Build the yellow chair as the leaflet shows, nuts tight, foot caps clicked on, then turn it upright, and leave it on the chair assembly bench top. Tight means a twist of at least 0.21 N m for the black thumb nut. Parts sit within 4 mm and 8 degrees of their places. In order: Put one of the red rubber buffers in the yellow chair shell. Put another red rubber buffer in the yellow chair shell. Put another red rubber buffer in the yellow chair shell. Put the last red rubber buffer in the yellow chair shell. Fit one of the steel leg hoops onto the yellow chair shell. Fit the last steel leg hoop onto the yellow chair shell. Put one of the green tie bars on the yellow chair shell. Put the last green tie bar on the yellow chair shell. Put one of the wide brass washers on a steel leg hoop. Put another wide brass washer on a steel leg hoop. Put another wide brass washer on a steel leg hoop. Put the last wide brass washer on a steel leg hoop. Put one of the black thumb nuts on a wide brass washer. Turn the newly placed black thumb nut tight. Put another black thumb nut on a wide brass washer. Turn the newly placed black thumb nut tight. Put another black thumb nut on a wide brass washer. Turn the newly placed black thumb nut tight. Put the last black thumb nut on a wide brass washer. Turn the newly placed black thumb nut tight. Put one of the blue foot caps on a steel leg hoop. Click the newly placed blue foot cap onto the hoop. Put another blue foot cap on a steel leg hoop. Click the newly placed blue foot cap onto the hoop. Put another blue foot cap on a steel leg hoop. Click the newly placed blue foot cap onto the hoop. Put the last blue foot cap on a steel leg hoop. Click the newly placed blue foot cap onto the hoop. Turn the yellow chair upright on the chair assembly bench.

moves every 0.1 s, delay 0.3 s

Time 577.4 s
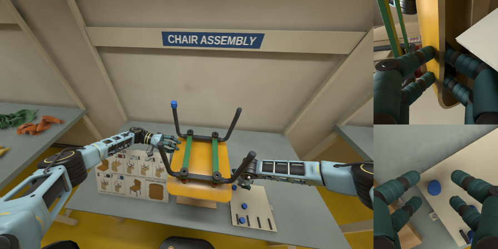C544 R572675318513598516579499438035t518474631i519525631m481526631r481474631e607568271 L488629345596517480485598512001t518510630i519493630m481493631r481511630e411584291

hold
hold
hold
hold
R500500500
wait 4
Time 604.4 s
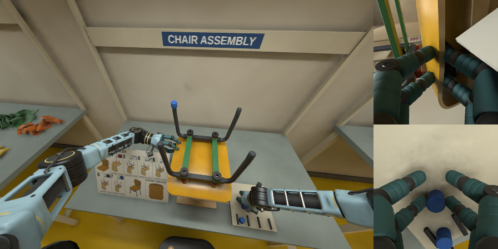C544 R578688295513598516578500438021t518482631i519519630m481519631r481481631e613576260 L488629345596517480485598512001t518510630i519493630m481493631r481511630e411584292

Rt500512495i500483492m500479492r500521492
Rt500513495i500480491m500477490r500524490
Rt500508497i500487494
Rt500502500i500496499m500482493r500518493
Rt500495502i500506503m500492498r500508498
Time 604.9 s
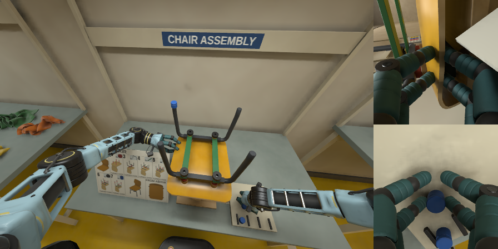C544 R578688295513598516578500438009t518488629i519513629m481518631r481482631e613576260 L488629345596517480485598512001t518510630i519493630m481493631r481511630e411584292

Rt500491504i500511505m500497501r500502501
Rt500493503i500509504r500503500
Rm500495500r500504500
Rm500494499r500505499
Rm500493498r500506499
Rr500507498
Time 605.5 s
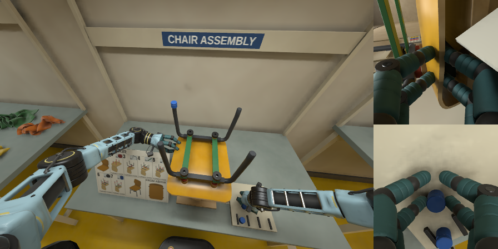C544 R578688295513598516578500438011t518486631i519513630m481519632r481481632e613576260 L488629345596517480485598512001t518510630i519493630m481493631r481511630e411584292

Rm500492497
Rr500508498
R500499499m500491497
R500491499r500509497
R500481500m500490497r500510497e506488498
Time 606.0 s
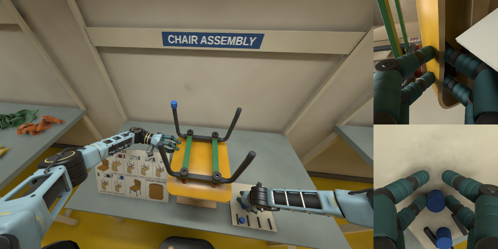C544 R578688295513598516578500438013t518485631i519515631m481518632r481482632e613576260 L488629345596517480485598512001t518510630i519493630m481493631r481511630e411584292

R500467501e510480495
R500456502m500489496r500511496
R502446506
R503439512m500488496r500512496
R504434517
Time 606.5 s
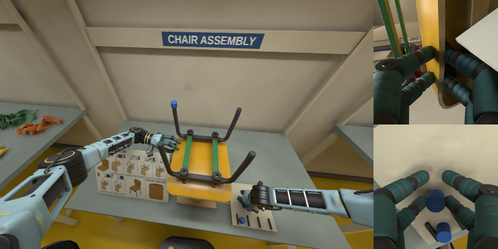C544 R578683296513598517578500438013t518485631i519515631m481518632r481482632e615573259 L487629345596517480485598512001t518510630i519493630m481493631r481511630e411584292

R505431521r500513496
R505429523m500487495
R506429523r500514495
R505429523m500486495
R504429522m500486495r500515494e503479496
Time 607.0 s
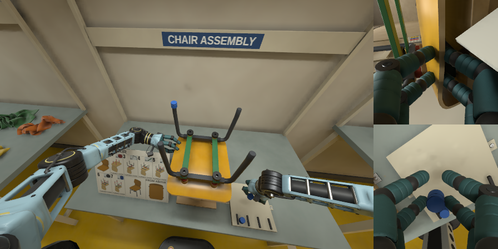C544 R579660300513598517578501438014t518485631i519515631m481518632r481482632e621562251 L488629345596517480485598512001t518510630i519493630m481493631r481511630e411585292

R501428521m500485495r500516494
R499427519
R496426516m500484494r500516494
R493426514r500517493
R489426511m500483494
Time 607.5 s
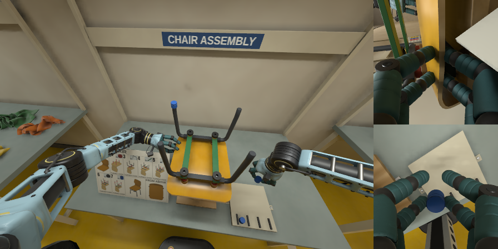C544 R581632310513598517578501438014t518485631i519515631m481518632r481482632e623554247 L487629345596517480485598512001t518510630i519493630m481493631r481511630e411585292

R487426510r500518493e492476516
R485426508m500482493
R485426508r500518493
R485426507m500481493r500519493
R484426508
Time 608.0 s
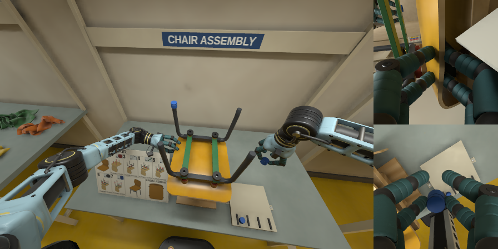C544 R579604316513598517578501438014t518485631i519515631m481518632r481483632e622547249 L487629345596517480485598512001t518510630i519493630m481493631r481511630e411585292

R480429512m500480492r500519492
R475433517r500520492e473467530
R465445525e465466537
R457458533m500479491
R451475539r500521491
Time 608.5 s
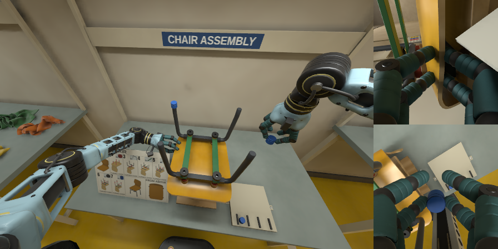C544 R573575320513598517578500438014t518485631i519515631m481518632r481483632e618536256 L487629345596517480485598512001t518510630i519493630m481493631r481511630e411585292

R449490542m500478491
R455499537r500522491
R464503530
R477502518m500477490r500522490
Rr500523490
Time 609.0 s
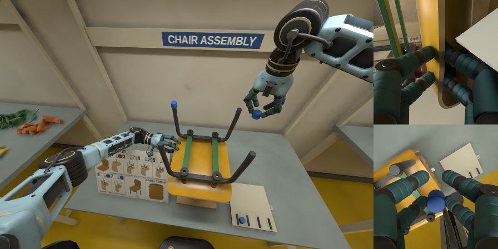C544 R557559333513598515578499438014t518485631i519515631m481518632r481483632e603525272 L488629345596517480485598512001t518510630i519493630m481493631r481511630e411584291

Rm500476490
hold
R500500499m500476489r500524489
Rm500475489
hold
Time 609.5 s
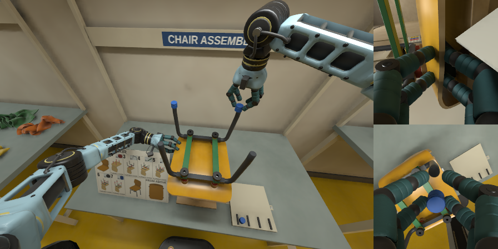C544 R548560341513598516578500438014t518485631i519515631m481517632r481483632e593524279 L488629345596517480485598512001t518510630i519493630m481493631r481511630e411584291

Rr500525489
Rm500474488
Rr500525488
R502500500r500526488
R506500506m500473487
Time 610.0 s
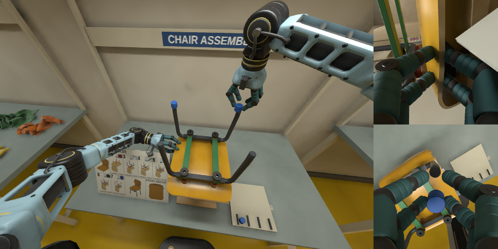C544 R548560341513598516578500438014t518485631i519515631m481517632r481483632e593524279 L488629345596517480485598512001t518510630i519493630m481493631r481511630e411584291

R511501513
R514502517r500527487
R514503517m500472486
R511504512
R507504507r500528487
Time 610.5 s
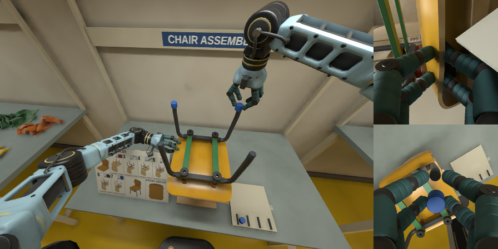C544 R549560342513598516578500438014t518485631i519515631m481517632r481483632e593525279 L488629345596517480485598512001t518510630i519493630m481493631r481511630e411584291

R504505502m500471486r500528486
R501505500
R500506498r500529486
R500506498m500470485
R500507498r500529485
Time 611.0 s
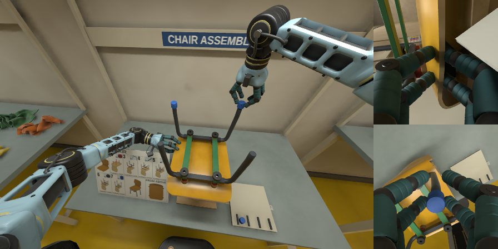C544 R553562348513598516578500438014t518485631i519515631m481517632r481483632e592526280 L488629345596517480485598512001t518510630i519493630m481493631r481511630e411584291

R501507498r500530485
R500509498
R500510498m500469484
Rr500531484
R501504499
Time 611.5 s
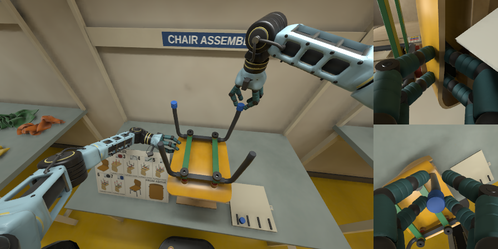C544 R553565348513598516578500438014t518485631i519515631m481517632r481483632e593527280 L488629345596517480485598512001t518510630i519493630m481493631r481511630e411584291

hold
Rm500468483
Rr500532483
hold
R500500498m500467483
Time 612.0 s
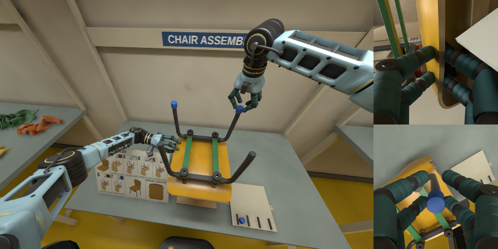C544 R553568348513598516578500438014t518485631i519515631m481517632r481483632e594528280 L488629345596517480485598512001t518510630i519493630m481493631r481511630e411584291

Rr500533482
Rm500467482
hold
Rr500534482
Rm500466481
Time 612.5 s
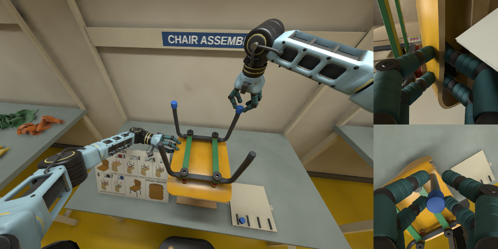C544 R553568348513598516578500438014t518485631i519515631m481517632r481483632e594528280 L488629345596517480485598512001t518510630i519493630m481493631r481511630e411584291

Rt500490500i500510500m500475485r500525485
Rm500477486r500523486
Rm500478486r500522486
Rm500479488r500521488
Rm500481489r500520489
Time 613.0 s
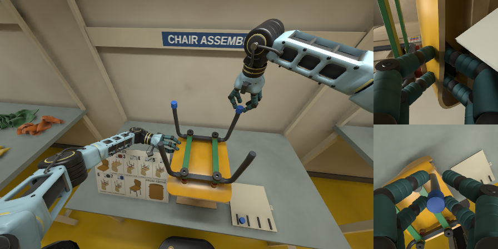C544 R553568348513598516578500438014t518485631i519515631m481517632r481483632e594528280 L488629345596517480485598512001t518510630i519493630m481493631r481511630e411584291

Rm500482490r500518490
Rm500483492r500517492
Rm500484493r500516493
Rm500486494r500515494
Rm500487495r500514495
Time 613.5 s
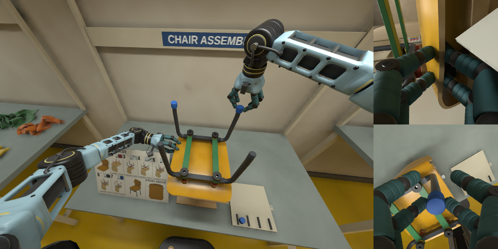C544 R553568348513598516578500438033t518475631i519525631m481517629r481483629e594528280 L488629345596517480485598512001t518510630i519493630m481493631r481511630e411584291

Rm500488496r500512496
Rm500490497r500511496
Rm500491498r500510497
Rm500492498r500509498
Rm500493499r500508499 Lt501474483i499531480r500460464
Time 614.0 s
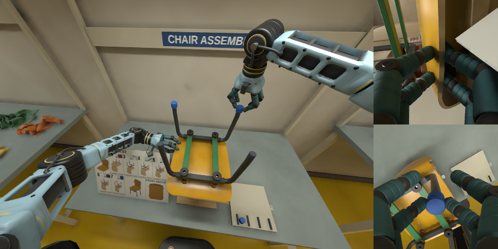C544 R553568348513598516578500438033t518475631i519525631m481517628r481482629e594528280 L488629345596517480485598512001t518510630i519493630m481493631r481511630e411584291

Rm500494499r500506499
Rm500496499r500505499
Rm500497499r500504499
Rm500498500r500502499
Rm500499500r500501500
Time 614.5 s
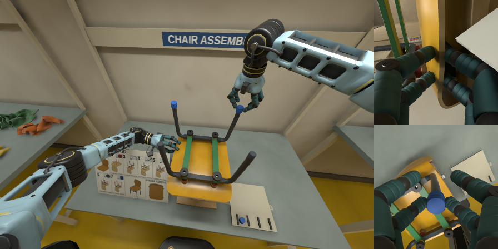C544 R553568348513598516578500438033t518475631i519525631m481518630r481482630e594528280 L488629345596517480485598512001t519510630i519493630m481493631r481511630e411584291

Rm500500501r500501500
Rm500501500r500499500
Rm500502500r500498500
Rm500502500r500497500
R501496498m500504500r500496501
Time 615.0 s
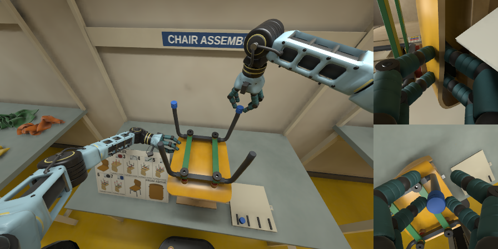C544 R553568348513598516578500438033t518475631i519525631m481519630r481481630e594528280 L488629345596517480485598512001t519510630i519493630m481493631r481511630e411584291

R500489498r500496501
R499483499
R497480501
R493483503
R489488507
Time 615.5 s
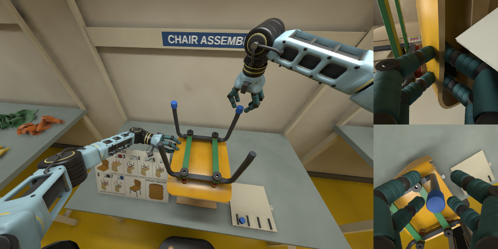C544 R553567348513598516578500438033t518475631i519525631m481523631r481477631e594528280 L488629345596517480485598512001t519510630i519493630m481493631r481511630e411584291

R487496508
R489502507
R492508504
R496511502
R498513500
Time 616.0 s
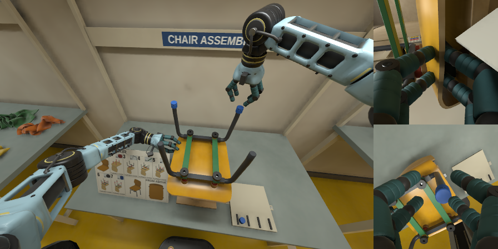C544 R551561350513598516578500438033t518475631i519525631m481524631r481476631e589526282 L488629345596517480485598512001t519510630i519493630m481493631r481511630e411584291

R500514499
R500515499m500501501
R500514499
Rm500502503 Lt499474483m500535475
hold
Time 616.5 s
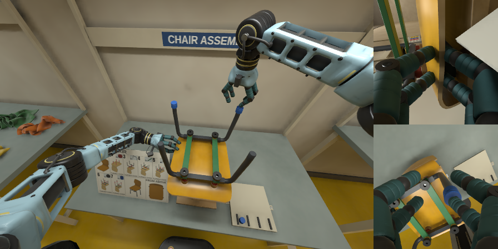C544 R548564352513598516578500438033t518475631i519525631m481524630r481476631e587527284 L488629345596517480485598512001t519510630i519493630m481493631r481511630e411584292

Rm500503504
Rm500503505
hold
Rm500504505
Rm500504505
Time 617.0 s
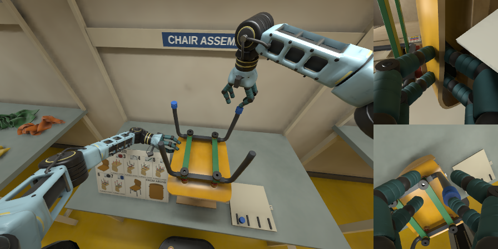C543 R548565352514598515579498438033t518475631i519525631m481523628r481476631e587527285 L488629345596517480485598512001t518510630i519493630m481493631r481511630e411585292

Rm500504505
Rm500504505
Rm500505505
hold
hold
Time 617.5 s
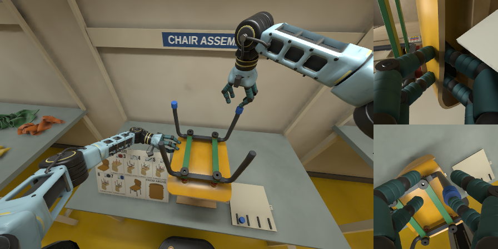C543 R548564352514598514579498438033t518475631i519525631m481524630r481476631e586527285 L488629345596517480485598512001t518510630i519493630m481493631r481511630e411585293

hold
Rm500505504
hold
hold
Rm500505504
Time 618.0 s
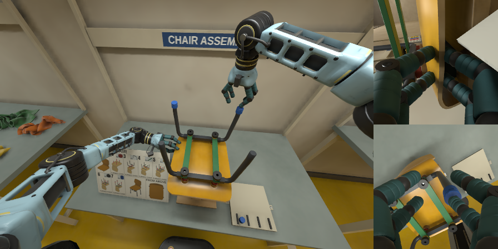C543 R548564352514598514579498438033t518475631i519525631m481524631r481476631e586527285 L488629345596517480485598512001t518510630i519493630m481493631r481511630e412585293

hold
hold
Rm500505503
hold
hold
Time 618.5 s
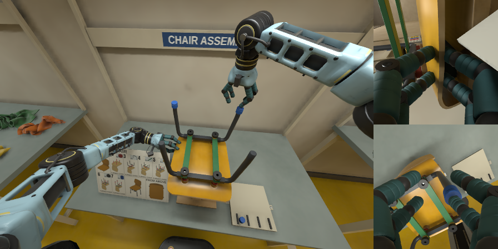C543 R548564352514598514579498438033t518475631i519525631m481525632r481476631e586527285 L488629345596517480485598512001t518510630i519493630m481493631r481511630e412585293

Rm500505503
hold
R500514501
R500509501
R500504501m500505502
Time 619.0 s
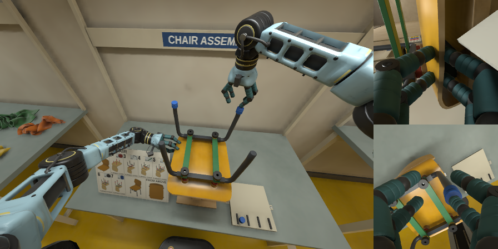C543 R548564352514598514579498438033t518475631i519525631m481525632r481476631e586527285 L488629345596517480485598512001t518510630i519493630m481493631r481511630e412585293

R500499501
R501494499
R505492496
R509491492
R513493489m500499499e513496491
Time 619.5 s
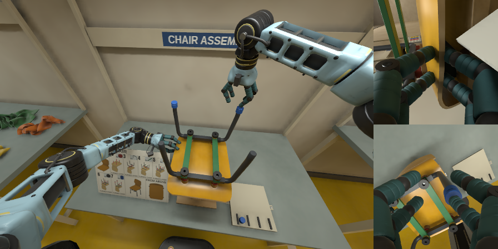C544 R548564352514598514579498438033t518475631i519525631m481525632r481476631e586527285 L488629345596517480485598512001t518510630i519493630m481493631r481511630e411585292

R515497487m500496498e515497490
R512505489m500496498
R508512492
R504518496m500499499
R502519498
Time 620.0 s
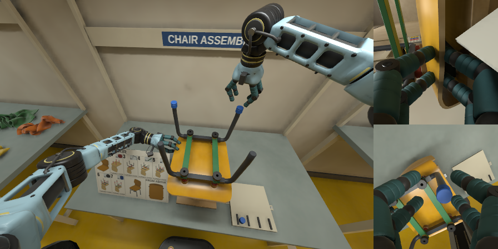C544 R551561350513598517578500438033t518475631i519525631m481527633r481476631e590525281 L488629345596517480485598512001t518510630i519493630m481493631r481511630e411584291

R501515498
hold
R500503498
Rt500505500i500495500m500495500r500505500
Ri500490500
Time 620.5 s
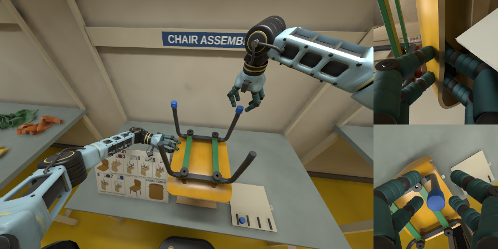C544 R553567348513598516578500438033t518475631i519525631m481525631r481476631e593527280 L488629345596517480485598512001t518510630i519493630m481493631r481511630e411584291

Rt500505500i500496500m500495500r500505500
Rt500505500i500496500m500495500r500505500
Rt500505500i500497500m500495500r500505500
Rt500502499i500497499m500496499r500504499
Rt500507497i500487496m500486495r500514495
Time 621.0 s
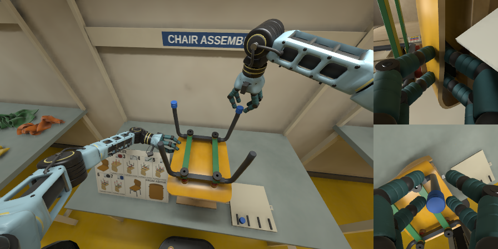C544 R553568348513598516578500438022t518480631i519518631m481521631r481480631e594528280 L488629345596517480485598512001t518510630i519493630m481493631r481511630e411584291

Rt500512494i500479490m500477489r500523489
Rt500512495i500481491m500477489r500524489
Rt500506497i500490495m500479490r500522490
Rt500498501i500502501m500487495r500513495
R500496498t500492503i500511504m500497499r500503499
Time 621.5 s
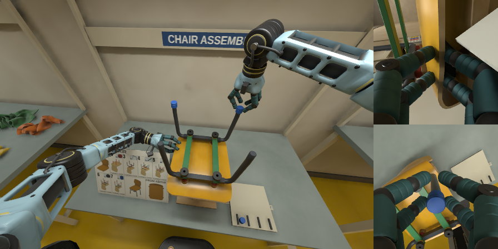C544 R553568348513598516578500438007t518487629i519510629m481518631r481482631e594528280 L488629345596517480485598512001t518510630i519493630m481493631r481511630e411584291

R500493498t500492503
R500492498t500497501i500505502m500494498r500507498
Rt500506498i500493497m500485494r500515494
Rt500513495i500482492m500476489r500524489
Rt500513494i500481490m500473487r500527486
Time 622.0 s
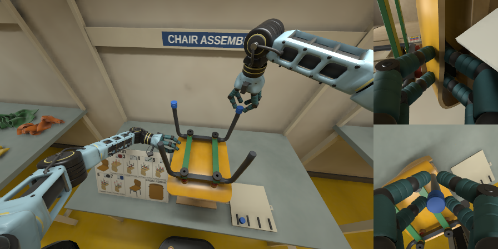C544 R553567348513598516578500438009t518485630i519511629m481519631r481481631e594527280 L488629344596517480485598512001t518510630i519493630m481493631r481511630e411584291

Rt500506497i500489494m500475488r500525488
Rt501500500i500499500m500484494r500516494
Rt500493502i500509503m500494498r500506498
Rt500492502i500510503m500495498r500505498
R500498498t500490503i500513504m500500499r500500499
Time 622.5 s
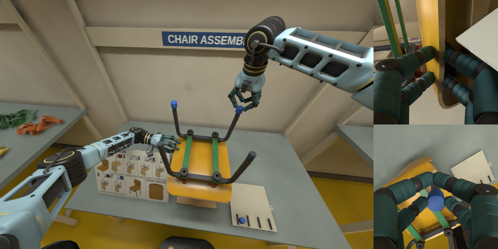C544 R553566348513598517578500438000t518492627i519503626m481518631r481483631e593527280 L488629344596517480485598512001t518510630i519493630m481493631r481511630e410584291

Rt500489502i500515503m500505500r500495500
Rt500490501i500514502m500506500r500493500
Rt500494500i500509501m500506500
Rt500498500
hold
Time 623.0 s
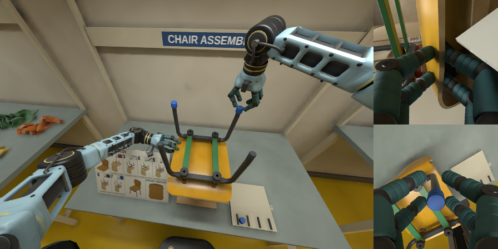C544 R553566348513598517578500438020t519480630i519517630m481520631r481480631e593527280 L488629344596517480485598512001t518510630i519493630m481493631r481511630e411584291

hold
hold
hold
hold
hold
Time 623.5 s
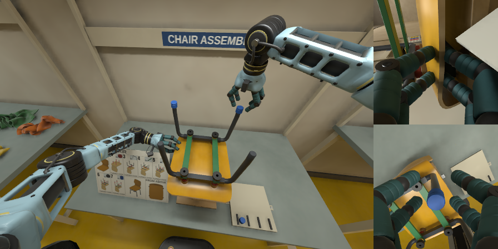C544 R553566348513598516578500438035t519474631i519525631m481526631r481474631e593527280 L488629345596517480485598512001t518510630i519493630m481493631r481511630e411584291

hold
hold
hold
hold
hold
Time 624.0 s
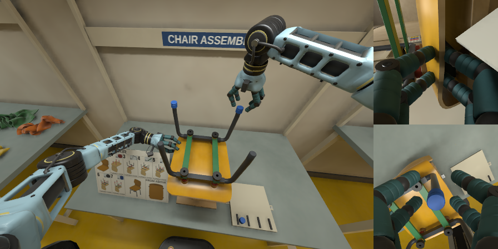C544 R553566348513598516578500438035t519475631i519525631m481526631r481474631e593527280 L488629345596517480485598512001t518510630i519493630m481493631r481511630e411584291

R501498498
R501489498
R505480495500501500500
R517477485500504500500
R533480474500507500500
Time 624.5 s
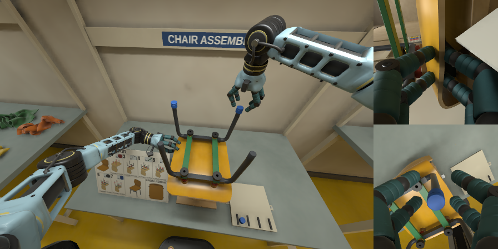C544 R553566348513598516578500438035t519475631i519525631m481526631r481474631e593527280 L488629345596517480485598512001t518510630i519493630m481493631r481511630e411584291

R547489463500511500500
R553500457500513500500
R550517455499515500500
R542534457499516500500
R530550461499516500500
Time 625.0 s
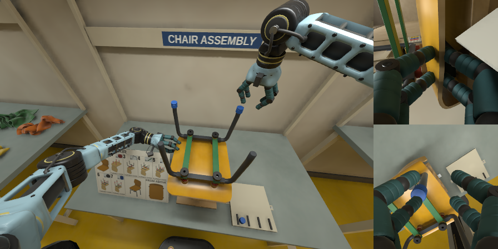C544 R559559343514598516576500435035t519475631i519525631m481526631r481474631e600525274 L488629344596517480485598512001t518510630i519493630m481493631r481511630e411584291

R520561466499516500500e525523474
R513567469499516500500
R509569471499515500500
R507569472499515500500
R506569472499515500500
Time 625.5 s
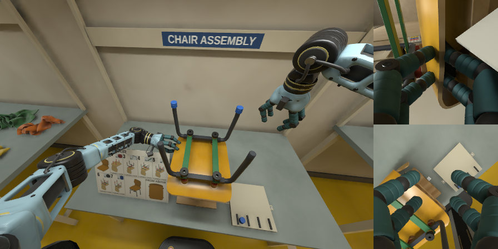C544 R576572326517598513559501419035t519475631i519525631m481526631r481474631e614533261 L487629345596517480485598512001t518510630i519493630m481493631r481511630e411584292

R505569471499515500500
R504569469500514500500
R502568467500513500500m500499500
R500566464500512500500e505519491
R496564461500511501500e504516491
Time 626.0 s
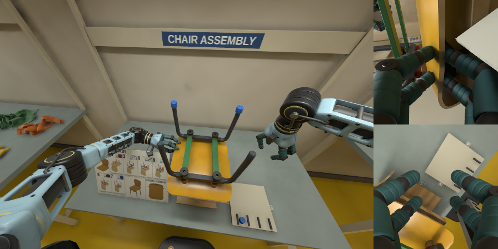C544 R579600316519598508541500409035t519475631i519525631m481526631r481474631e620543254 L488629345596517480485598512001t518510630i519493630m481493631r481511630e411584291

R493562458500511501500
R490560456500510501500
R488559455500509500500
R488558454500509500500
R487558454500509500500
